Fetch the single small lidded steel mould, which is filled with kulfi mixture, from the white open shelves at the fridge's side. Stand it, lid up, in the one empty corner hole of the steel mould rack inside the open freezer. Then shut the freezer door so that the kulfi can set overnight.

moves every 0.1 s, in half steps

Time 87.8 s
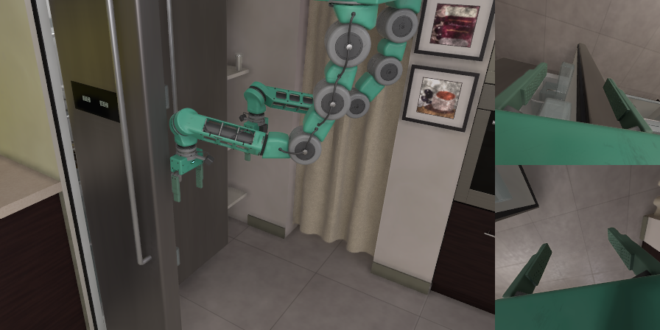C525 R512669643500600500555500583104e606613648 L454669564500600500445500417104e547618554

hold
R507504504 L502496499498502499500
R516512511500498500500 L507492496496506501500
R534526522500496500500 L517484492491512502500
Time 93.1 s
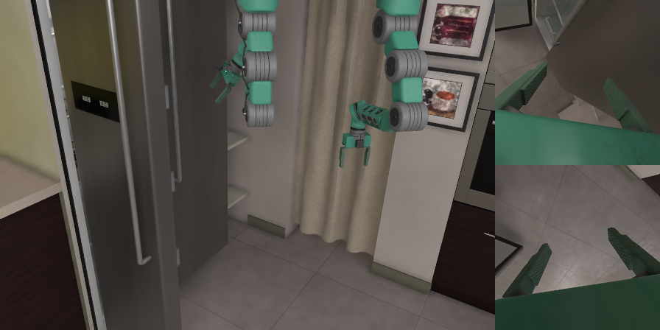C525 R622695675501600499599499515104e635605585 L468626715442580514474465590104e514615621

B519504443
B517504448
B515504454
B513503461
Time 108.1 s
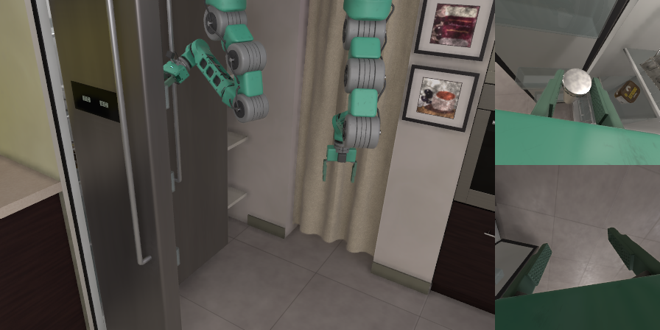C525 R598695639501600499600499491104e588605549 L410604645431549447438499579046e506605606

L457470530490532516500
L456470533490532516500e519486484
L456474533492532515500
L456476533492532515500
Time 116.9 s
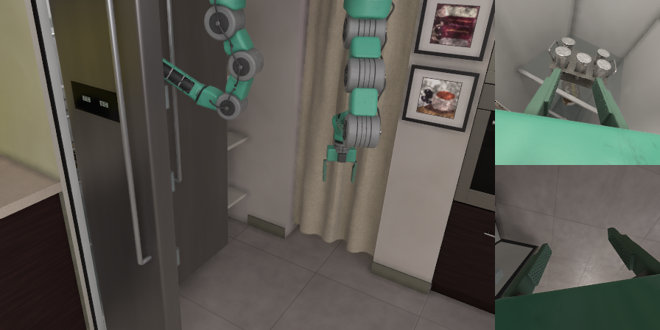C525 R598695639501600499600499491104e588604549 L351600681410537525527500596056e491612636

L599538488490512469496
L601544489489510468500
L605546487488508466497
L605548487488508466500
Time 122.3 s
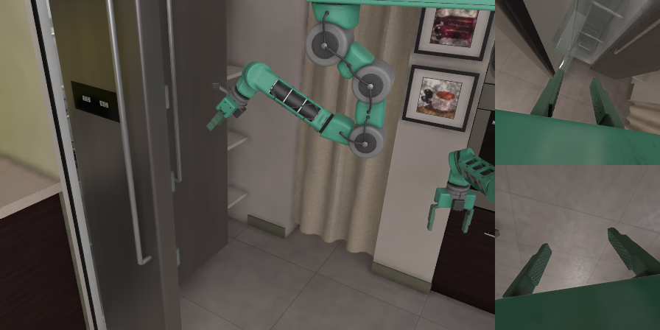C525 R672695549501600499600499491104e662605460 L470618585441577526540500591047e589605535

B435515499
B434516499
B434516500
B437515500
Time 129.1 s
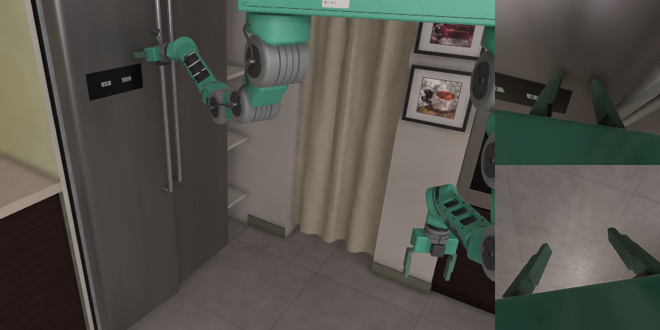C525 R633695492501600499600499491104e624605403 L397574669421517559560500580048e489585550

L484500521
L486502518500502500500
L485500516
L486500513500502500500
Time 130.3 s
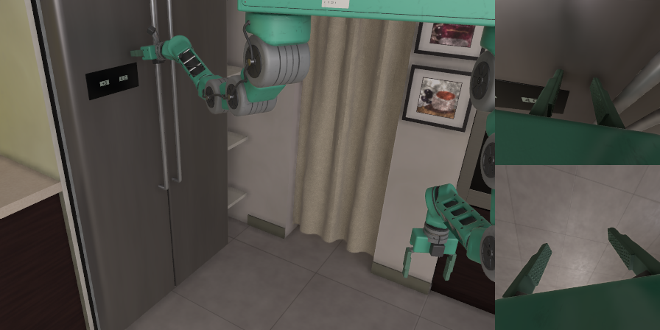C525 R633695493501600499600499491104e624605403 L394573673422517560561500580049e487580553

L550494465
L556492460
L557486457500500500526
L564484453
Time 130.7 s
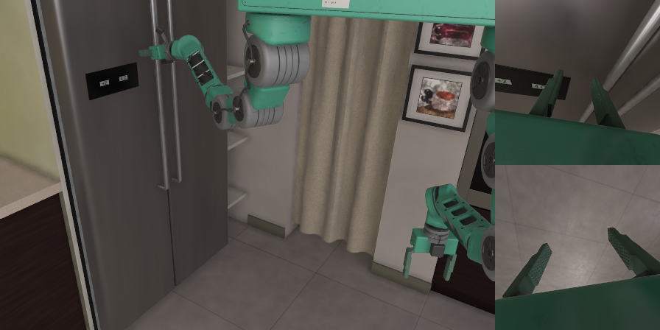C525 R633695492501600499600499491104e624605403 L405571665422517560561500579049e493590545

L569486449500500500540
L570486448500500500540
L561488452500500500540
L547488464500500500540
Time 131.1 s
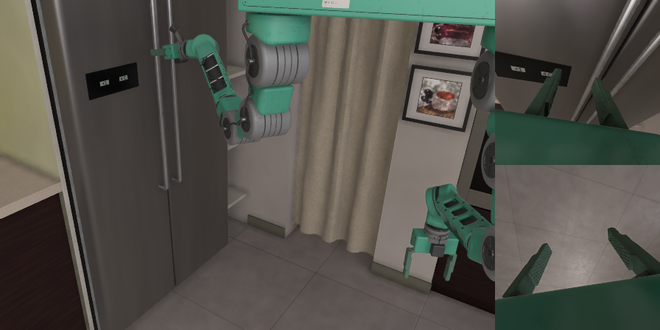C525 R633695492501600499600499491104e624605403 L419568654423517561562500579059e500598537

L533492475500500500540
L516494488500498500537
hold
hold
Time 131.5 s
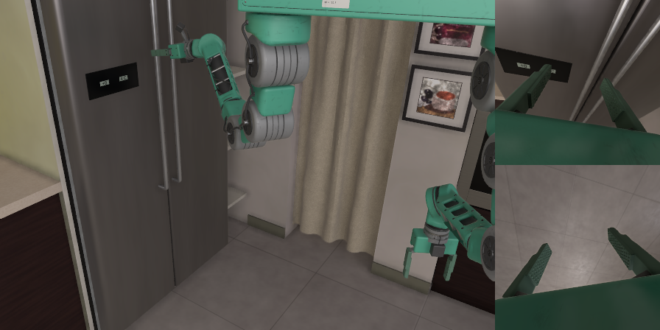C525 R633695492501600499600499491104e624605403 L423567651422517560561500579094e502600534

L500500500
hold
hold
hold
hold
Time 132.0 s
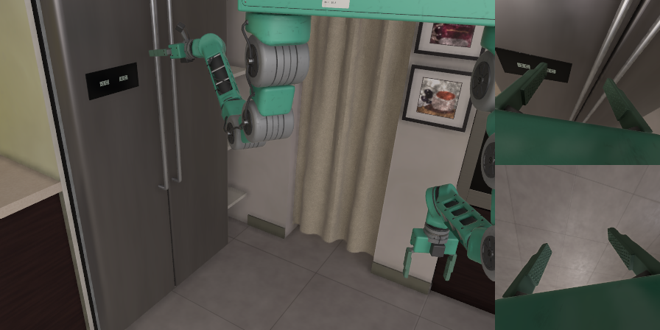C525 R633695492501600499600499491104e624605403 L423567651422517560561500579104e502600534

hold
hold
hold
hold
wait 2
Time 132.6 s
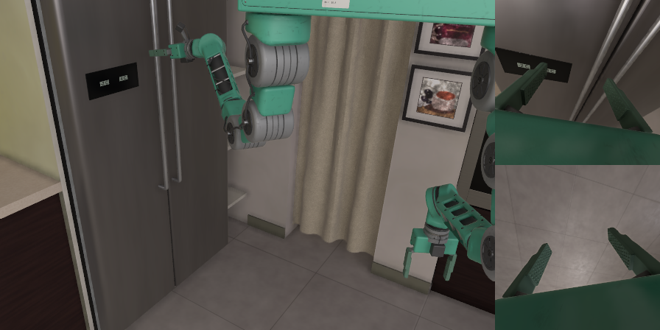C525 R633695492501600499600499491104e624605403 L423567651422517560561500579104e502600534

hold
hold
hold
hold
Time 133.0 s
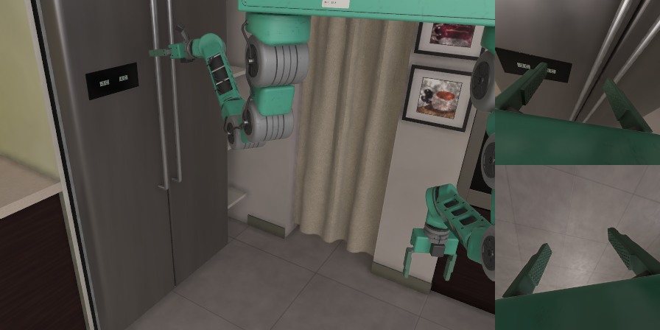C525 R633695492501600499600499491104e624605403 L423567651422517560561500579104e502600534

done
